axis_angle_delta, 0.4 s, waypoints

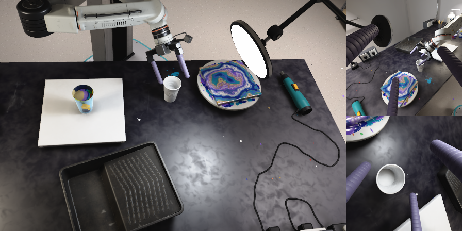R 567 -347 914, 65 -14 -74, 72 -16 67, 116. L 570 33 1226, 14 -99 -7, -99 -15 3, 116. Camera 976 -1074 1819, -27 51 -81, 79 61 12

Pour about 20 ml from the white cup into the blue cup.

right position: 0.6 -0.5 -5.1; rotation: 0.05 0.33 0.94 0.5; gripper: 10.2
left position: 0.0 0.0 0.0
